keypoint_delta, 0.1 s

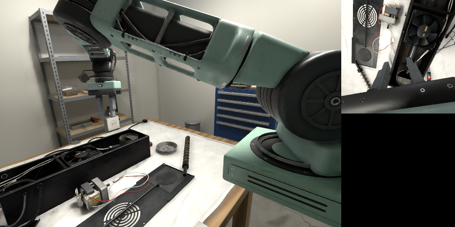R -246 186 643, 2 99 -16, -97 6 24, 38. Camera 436, -1 28 96, 100 3 0

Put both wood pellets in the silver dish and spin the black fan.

R486515513468495469481490480
